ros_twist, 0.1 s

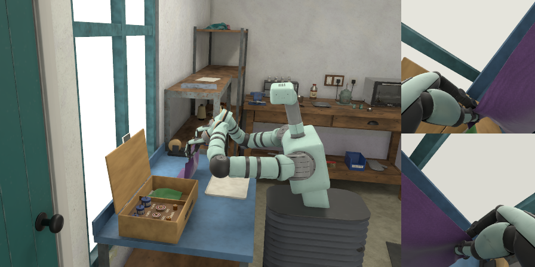R 594 -202 173, 24 0 -97, 97 0 24, 0, tips 15 36 105, 19 43 106, 2 37 105. L 594 37 172, 24 14 -96, -97 -1 -24, 0, tips 11 -38 104, 20 -42 105, 2 -39 106. Base. Camera 291 1589 758, 16 -95 -28, -98 -17 3

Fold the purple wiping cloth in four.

right_twist: {linear: {x: -0.064, y: -0.003, z: -0.084}, angular: {x: 0.01, y: 0.10, z: 0.00}}
right_gripper: {position: 0.000}
right_thumb: {thumb_x: 0.000, thumb_y: 0.000, thumb_z: 0.000}
right_index: {index_x: 0.000, index_y: 0.000, index_z: 0.000}
right_middle: {middle_x: 0.000, middle_y: 0.000, middle_z: 0.000}
left_twist: {linear: {x: -0.051, y: 0.004, z: -0.081}, angular: {x: 0.00, y: 0.12, z: 0.00}}
left_gripper: {position: 0.000}
left_thumb: {thumb_x: 0.000, thumb_y: 0.000, thumb_z: 0.000}
left_index: {index_x: 0.000, index_y: 0.000, index_z: 0.000}
left_middle: {middle_x: 0.000, middle_y: 0.000, middle_z: 0.000}
cmd_vel: {linear: {x: 0.000, y: 0.000}, angular: {z: 0.00}}
